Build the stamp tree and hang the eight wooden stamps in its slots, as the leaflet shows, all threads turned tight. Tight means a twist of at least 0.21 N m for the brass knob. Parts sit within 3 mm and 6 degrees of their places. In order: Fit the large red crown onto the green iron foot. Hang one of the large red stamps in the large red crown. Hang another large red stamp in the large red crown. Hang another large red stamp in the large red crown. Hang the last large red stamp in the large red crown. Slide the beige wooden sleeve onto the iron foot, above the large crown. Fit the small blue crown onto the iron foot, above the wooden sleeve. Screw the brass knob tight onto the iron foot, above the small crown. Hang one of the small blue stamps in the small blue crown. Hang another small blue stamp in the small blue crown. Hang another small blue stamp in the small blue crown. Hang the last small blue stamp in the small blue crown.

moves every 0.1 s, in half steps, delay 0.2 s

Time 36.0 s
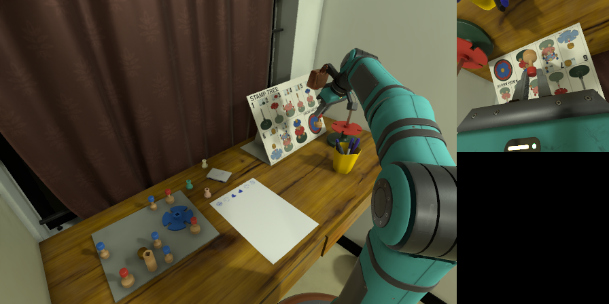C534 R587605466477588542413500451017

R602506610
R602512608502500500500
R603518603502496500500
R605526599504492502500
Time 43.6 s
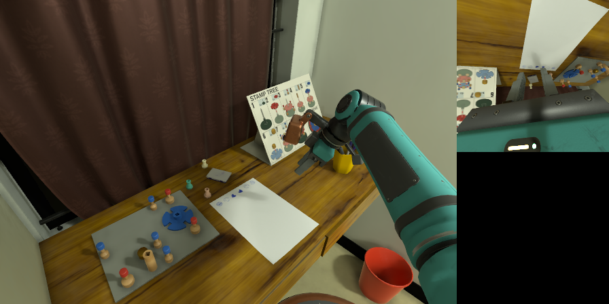C534 R546616389456587521457500410032

R405506444
R409506448
R411504450
R411506452
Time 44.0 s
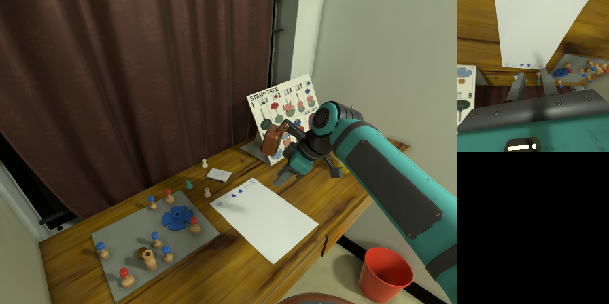C534 R529618379455587521458500409032

R411506452
R411506452
R411506452500500504500
R409506452
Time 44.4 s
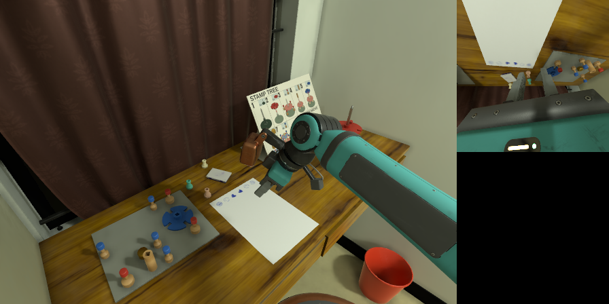C534 R515619371455587521458500409032

R409506452
R405508452
R401508450
R397510447
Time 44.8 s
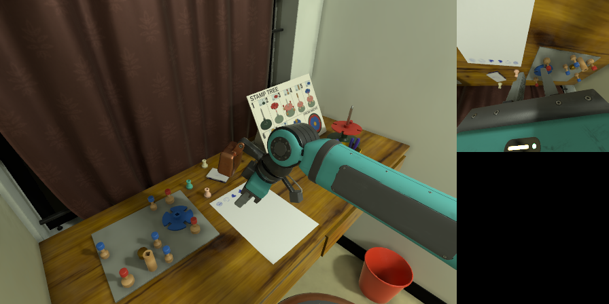C534 R500620363455586522458500409032

R391510443500500502500
R382512438
R374514435
R368514431
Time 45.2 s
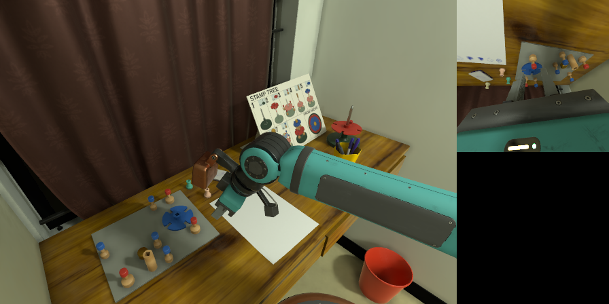C534 R484622355455586522457501410032

R363518430500500502500
R359518428
R359522428
R359524428498500504500
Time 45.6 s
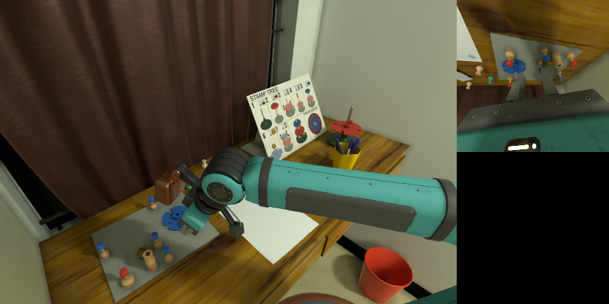C534 R467624346454586522457501410032

R364530432
R372536437
R391540449500500502500
R423538465
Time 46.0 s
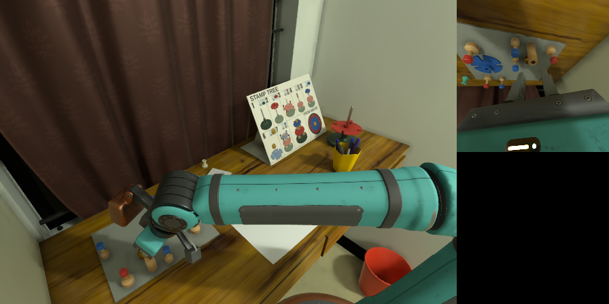C534 R445628335454586523457500410032

R454530480
R479518490
hold
R498502498
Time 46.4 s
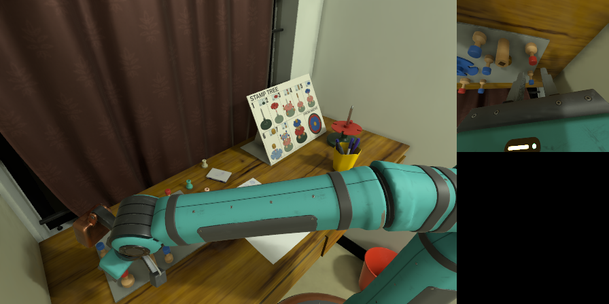C534 R430635329453585523457500410032

hold
hold
hold
hold
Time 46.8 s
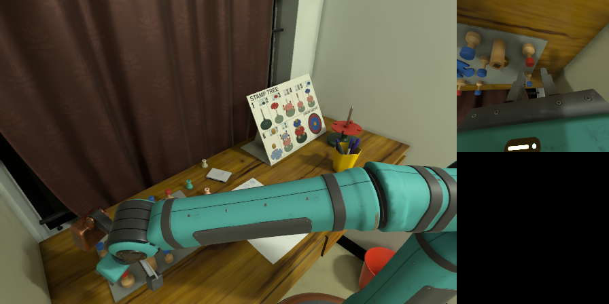C534 R429636328453585523457500410032

hold
R504498502
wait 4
R500508502
R498518504
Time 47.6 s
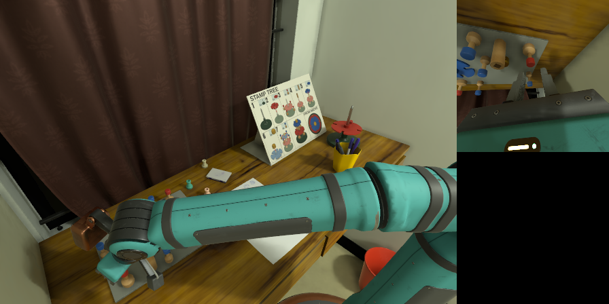C534 R430636329453585523457500410032

R496528504
R494534505
R496530502
R498524502
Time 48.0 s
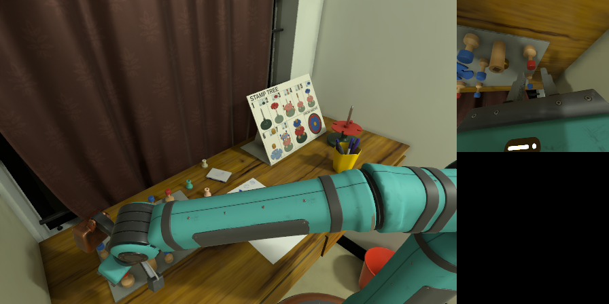C534 R429639329453585523457500410032

R500514502
hold
hold
hold
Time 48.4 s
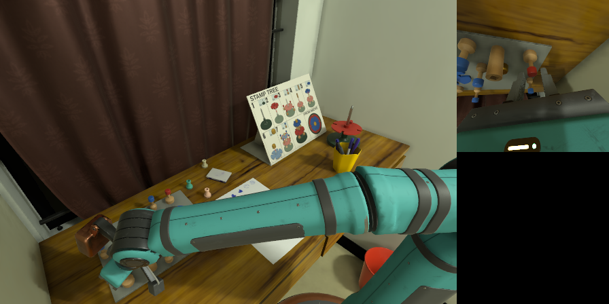C534 R428643330453585523457500410032

R502498498500500500468
hold
hold
hold
hold
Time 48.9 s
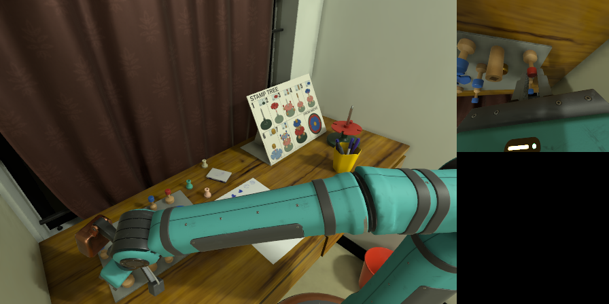C534 R428643330453585523457500410018

hold
R502484502
R502470504
R506452520500502502500
R512440541502504504500
R522432572503506506500
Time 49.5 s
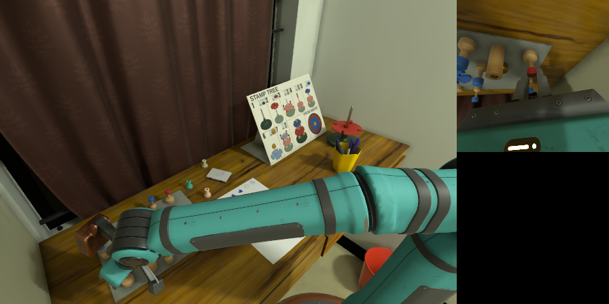C534 R428642330453585523457500410017

R533430600505508506500
R547438618505510506500
R557446627505510506500
R569454628505510506500
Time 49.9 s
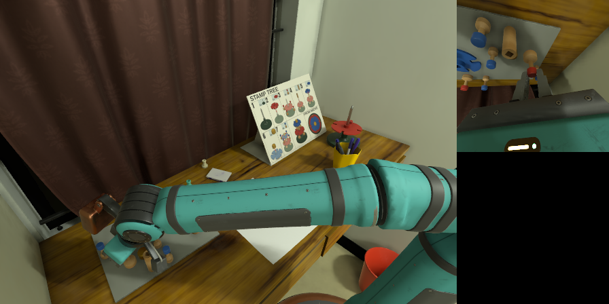C534 R431632339452584524454500411017

R579460626504510504500
R589468621502510502500
R596472616502510502500
R604478611
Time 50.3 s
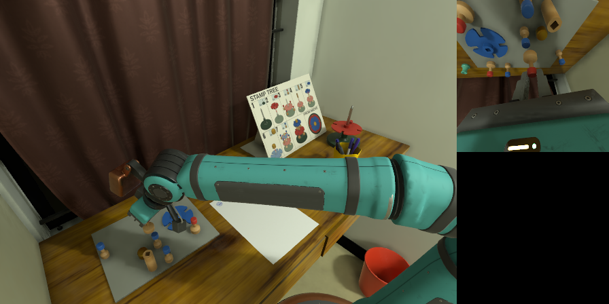C534 R442624361451582529450500414017

R608482609502508500500
R614486604502508500500
R615490602502508498500
R619492598502508498500
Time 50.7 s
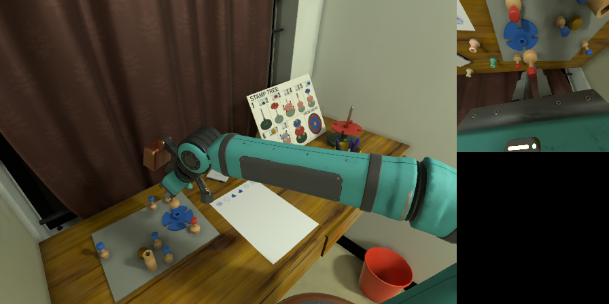C534 R456621377451582530447499415017

R621494596500508498500
R623496594
R624496591500506496500
R626498589500506496500
